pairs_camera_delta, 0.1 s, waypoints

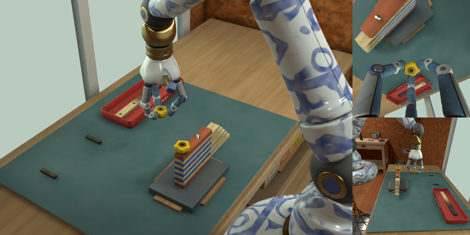R -36 -19 1117, 0 81 59, -98 -12 17, 29, tips 0 -23 146, 21 11 147, -19 11 147. Base. Camera 1638, -1 -81 -58

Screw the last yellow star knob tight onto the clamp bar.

position x=+60 y=+12 z=-53 rotation rx=-0.3 ry=-12.8 rz=-9.6 grip=-15 thumb thumb_x=+0 thumb_y=+8 thumb_z=-3 index index_x=-11 index_y=-6 index_z=-5 middle middle_x=+11 middle_y=-7 middle_z=-6 | base forward=+0 left=+0 turn_left=+0.0
